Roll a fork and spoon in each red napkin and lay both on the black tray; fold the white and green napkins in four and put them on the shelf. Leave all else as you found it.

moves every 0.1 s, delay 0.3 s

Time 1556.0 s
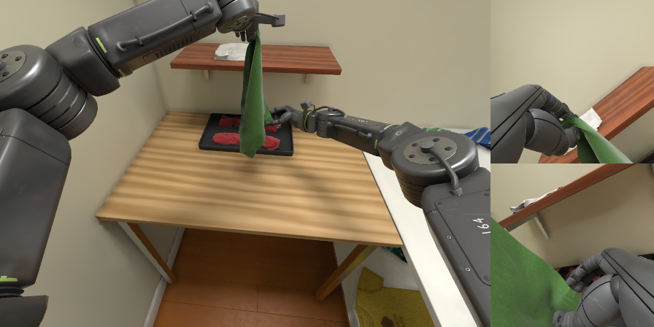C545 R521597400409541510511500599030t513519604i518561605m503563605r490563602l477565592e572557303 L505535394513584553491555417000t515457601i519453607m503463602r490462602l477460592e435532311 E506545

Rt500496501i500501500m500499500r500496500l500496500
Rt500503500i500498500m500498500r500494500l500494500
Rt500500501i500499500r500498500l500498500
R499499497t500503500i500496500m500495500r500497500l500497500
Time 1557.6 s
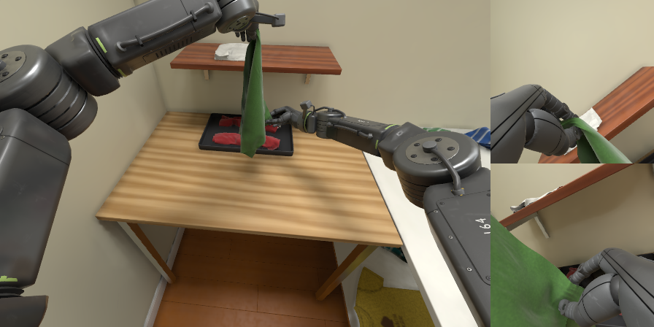C545 R520597400409541510510500599000t513537601i517548604m503550604r490549602l477550592e572557303 L505535394513584553491555417000t515457601i519453607m503463602r490462602l477460592e435532311 E506545

Rm500495498r500498500l500498500
Ri499488495m501495498
Rt503517491l500498500
Ri500487495m501495498r500499500
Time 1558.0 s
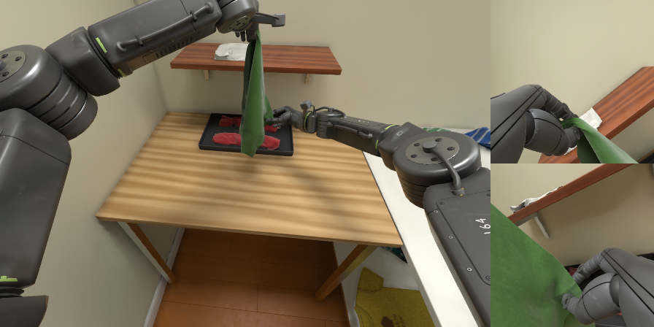C545 R520597400409541510510500599000t513540601i517547604m503548603r490547602l477548592e572557303 L505535394513584553491555417000t515457601i519453607m503463602r490462602l477460592e435532311 E506545

hold
R500499497i500486495m500494498r500499500
hold
Rt503518490l500499500
Ri500486494m500494498r500499500
Rt503519490
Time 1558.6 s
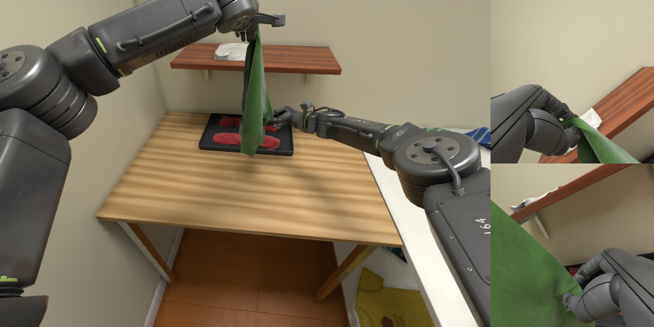C545 R520597400409541510510500599000t513539601i516547605m504547604r490544603l477546592e573557303 L505535394513584553491555417000t515457601i519453607m503463602r490462602l477460592e435532311 E506545

hold
Ri501485494m501494497r500499500l500499500
hold
hold
Rt504520489m500493497
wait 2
R503497495501500498500 L497500497
R506494493502500495500r500499500 L493500496499500500500
R511491490503500492500 L489501494499500499500
R513489488503500490500 L488502493498500499500
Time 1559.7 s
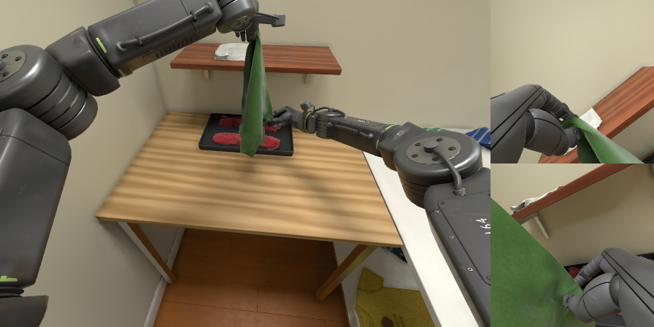C545 R520597400409541510511500599000t512539601i514547605m503547604r490543603l476544592e573557303 L505535394513584553491555417000t515457601i519453607m503463602r490462602l477460592e435532311 E506545

R515488486503500489500 L486503492498500499500
R516487486503500488500 L485503492498500499500
R515487486504500488500 L485503492498500499500
R514487487504501488500 L486504493498501499500
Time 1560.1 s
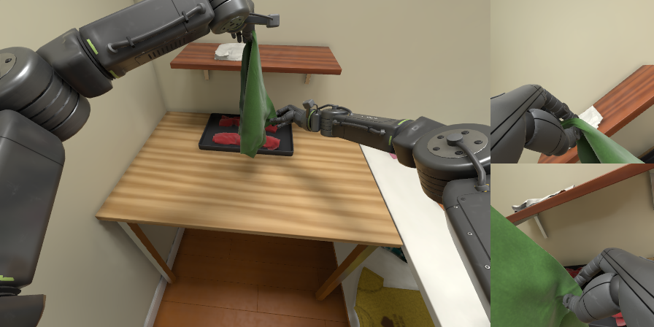C545 R524595397413549511511496599000t512539601i514547605m503547604r490542603l476544592e580550300 L502536392513584552491554416000t515457601i519453607m503463602r490462602l477460592e431532310 E506545

R513487487504501489500 L487505493498501499500
R513487487503501489500 L488505493498501499500
R512487488503501489500 L488506494498500499500
R512487488503501489500 L489507494498500500500
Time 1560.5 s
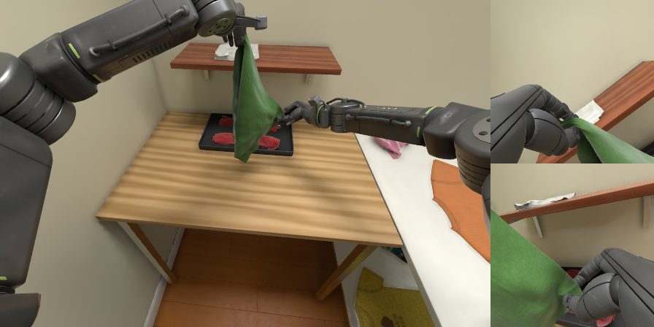C545 R529592393420559514510491599000t512539601i514548605m503546604r490542603l476544592e585543298 L498537390514585550491552415000t515457601i519453607m503463602r490462602l477460592e427533309 E506545

R511487488503501490500 L489508494498500500500
R510487488503501490500 L490509493498501499500
R510487488503502490500 L491509493
R510487488503502489500 L492510493498501499500
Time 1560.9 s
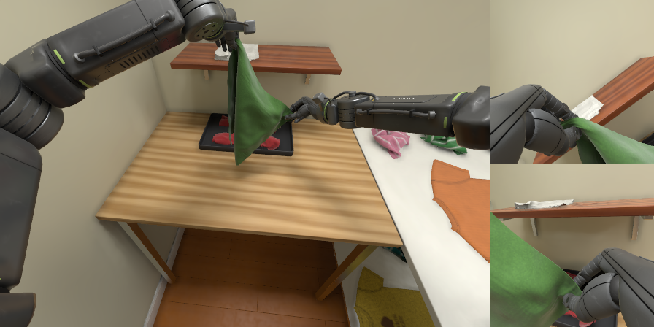C545 R534587389430569518511484598000t512540601i514548605m503546604r490542603l476544592e589532293 L493540388516586548491550414000t515457601i519453607m503463602r490462602l477460592e421535308 E506545

R510486488503502489500 L491510494
R509486488503502490500 L492511493498500499500
R508486489504502490500 L492512493498500499500
R507487488504502490500e498483490 L493512493
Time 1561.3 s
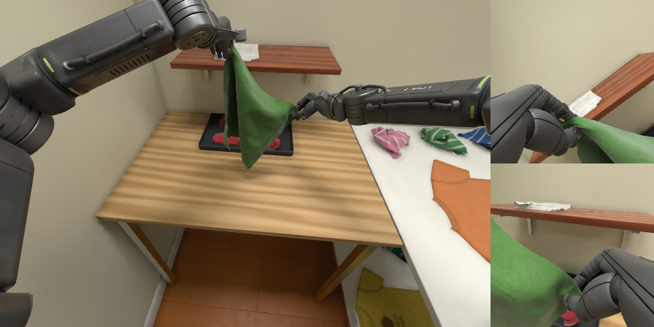C545 R538583386439576523511479597000t512540601i514548605m503546604r490542603l476544592e590524289 L490543386517587546491548413000t515457601i519453607m503463602r490462602l477460592e417538307 E506545

R507487488503502490500e500486490 L493513494498501500500e491505497
R507488488503503490500e502488490 L493514494498501500500e492505496
R507488488503503490500e502488491 L494514494e492505497
R506488488503503489500e501488491 L495515493498500499500e493507498
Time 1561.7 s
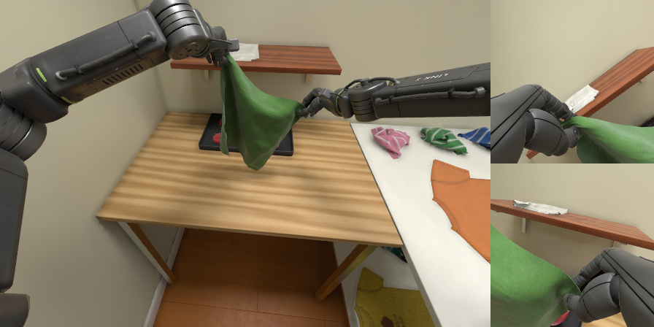C545 R542578382450582528510474596000t512540601i514548605m503546604r490542603l476544592e590517285 L487547384518588544491546412000t515457601i519453607m503463602r490462602l477460592e414540306 E506545

R505487488503503489500e501489491 L496516493498500499500
R505486487503503489500e502491491 L496517493498500499500
R504486487503504489500e504492491 L497519493498501499500
R504486486504504488500e504493492 L497520492498501499500
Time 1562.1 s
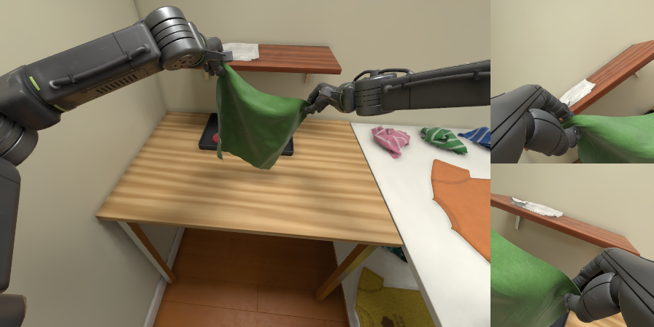C545 R544574379461586532510469595000t512540601i514548605m503546604r490542603l476544592e592512282 L485553383519589542491545411000t514457601i519453607m503463602r490462602l477460592e411542304 E506545

R503486487504504488500e503494493 L498520492498501499500
R503487487504504489500e502494493 L497519493498500499500
R502489489503503491500e501496495 L498516494
R502490491502503493500e501497497 L499512495499500499500
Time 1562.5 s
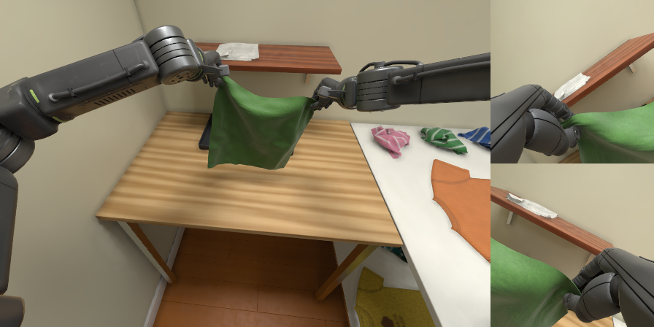C545 R546571375473589537510465593000t512540601i514548605m503546604r490542603l476544592e593510279 L485559381520589540490543410000t514457601i519453607m503463602r490462602l477460592e409544304 E506545

L500507496
L500503497
hold
hold
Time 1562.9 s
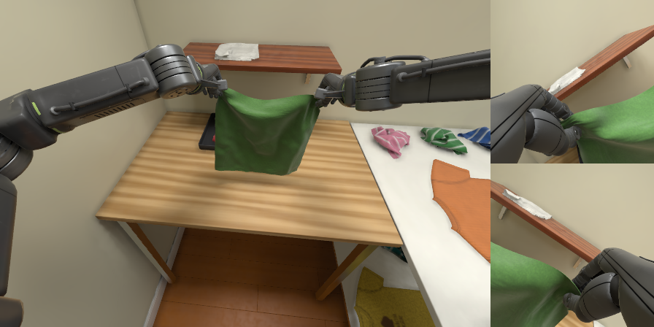C545 R548566372486590542509459591000t512540601i514548605m503546604r490542603l476544592e594508276 L484565379521590539491541409000t514457601i519453607m503463602r490462602l477460592e407547303 E506545

hold
hold
hold
hold
